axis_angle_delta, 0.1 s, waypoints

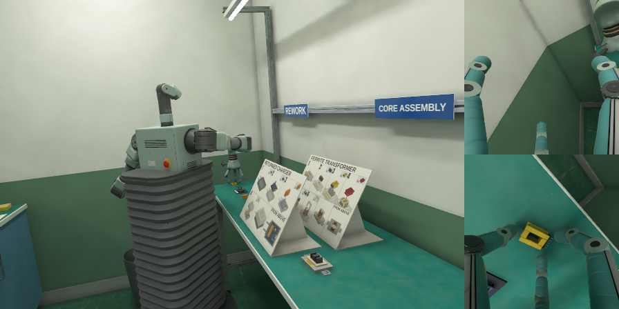R 596 6 28, 2 1 -100, 86 -50 1, 52, tips 0 -45 147, 25 15 147, -25 14 147. L 449 317 270, 94 -33 -7, -33 -94 -5, 142, tips 0 82 147, 71 -41 147, -71 -41 147. Base. Camera -1048 -1073 520, 82 54 -16, 54 -84 -9

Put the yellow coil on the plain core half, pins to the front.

right position: 0.0 0.0 -1.4; rotation: -0.57 0.80 -0.19 1.3; gripper: 5.2; thumb: 0.0 0.0 0.0; index: 0.0 0.0 0.0; middle: 0.0 0.0 0.0
left position: 0.0 0.0 0.0; rotation: 0.59 -0.69 -0.41 0.1
base: 0.0 0.0 0.1
